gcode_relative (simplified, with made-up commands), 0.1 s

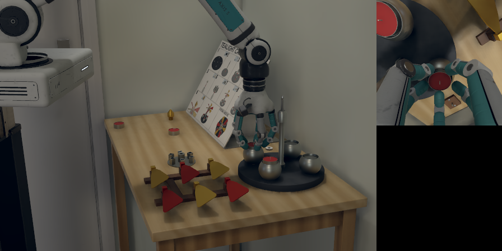R 606 203 861, 0 0 -100, -38 92 0, 40, tips 0 -26 147, 26 -8 147, 17 24 147, -17 24 146, -25 -8 147. Base. Camera 655 -1158 1357, -16 94 -31, 99 16 -3

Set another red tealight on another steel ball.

G91 G1 X-8.0 Y5.6 Z3.7 A-0.1 B0.0 C-1.0 S55.2
M100 (middle) -0.4 -1.8 0.0
M100 (ring) 1.8 -0.7 0.3
M100 (little) 1.2 0.7 0.0
